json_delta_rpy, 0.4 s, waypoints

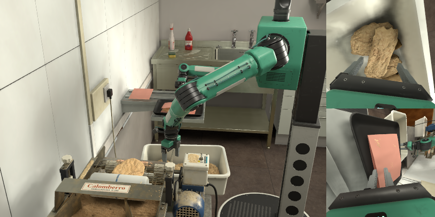R 594 -210 925, -12 73 -67, -12 66 74, 20. L 515 255 769, 0 0 -100, -31 -95 0, 100. Base. Camera 79 1673 1680, 29 -87 -39, -95 -31 -1

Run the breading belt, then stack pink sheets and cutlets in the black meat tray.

{"right": {"position": {"x": -0.2, "y": -0.1, "z": 0.0}}, "left": {"position": {"x": -0.2, "y": 0.7, "z": -43.2}, "rotation": {"roll": 0.1, "pitch": -0.1, "yaw": 0.9}}}
